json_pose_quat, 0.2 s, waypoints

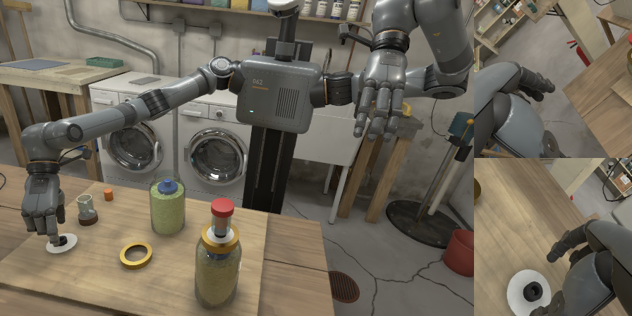R 728 -401 67, 0 0 -100, 86 50 0, 40, tips 17 8 124, 27 85 125, 6 44 75, -13 40 66. L 545 226 403, 0 0 -100, -100 0 0, 96, tips 17 13 122, 29 -106 123, 6 -107 125, -18 -107 121. Base. Camera 1100 114 563, -86 -20 -46, -28 96 9
{"right": {"position": [0.728, -0.401, 0.067], "rotation": [0.001, -0.499, -0.867, 0.000], "gripper": 0.040, "thumb": [0.017, 0.008, 0.124], "index": [0.027, 0.085, 0.125], "middle": [0.006, 0.044, 0.075], "ring": [-0.013, 0.040, 0.066]}, "left": {"position": [0.545, 0.226, 0.403], "rotation": [0.001, -0.707, 0.707, -0.002], "gripper": 0.096, "thumb": [0.017, 0.013, 0.122], "index": [0.029, -0.106, 0.123], "middle": [0.006, -0.107, 0.125], "ring": [-0.018, -0.107, 0.121]}, "base": [0.000, 0.000, 0.000]}

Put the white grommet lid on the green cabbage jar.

{"right": {"position": [0.727, -0.401, 0.062], "rotation": [0.000, -0.499, -0.867, 0.001], "gripper": 0.037, "thumb": [0.017, 0.012, 0.124], "index": [0.027, 0.080, 0.125], "middle": [0.006, 0.044, 0.074]}}
